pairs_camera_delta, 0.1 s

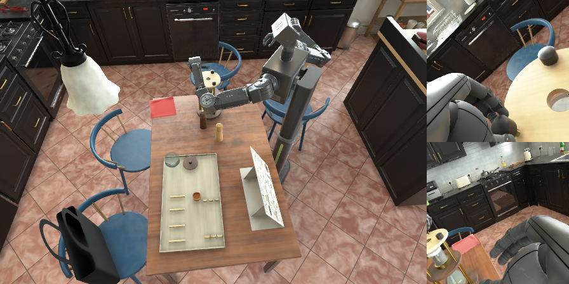R 381 -697 1810, -53 85 1, -79 -50 36, 27, tips 13 20 105, 18 59 106, 3 59 106, -11 60 102, -23 61 92. L -103 -456 1737, 1 58 81, 9 81 -58, 18, tips 12 -23 105, 20 -54 105, 5 -54 105, -8 -36 47, -18 -35 43. Base. Camera 1516, 0 -58 -81

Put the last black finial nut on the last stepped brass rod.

R: position x=+0 y=+0 z=+0 thumb thumb_x=+0 thumb_y=+0 thumb_z=+0 ring ring_x=+0 ring_y=-1 ring_z=+0 little little_x=+0 little_y=+0 little_z=+0 | L: position x=-1 y=+3 z=+5 rotation rx=-0.3 ry=+0.5 rz=-0.3 grip=-15 thumb thumb_x=+0 thumb_y=-10 thumb_z=-2 index index_x=+0 index_y=+3 index_z=-1 middle middle_x=+0 middle_y=+6 middle_z=-2 ring ring_x=+0 ring_y=+1 ring_z=+1 little little_x=+1 little_y=+1 little_z=+1 | base forward=+0 left=+0 turn_left=+0.0
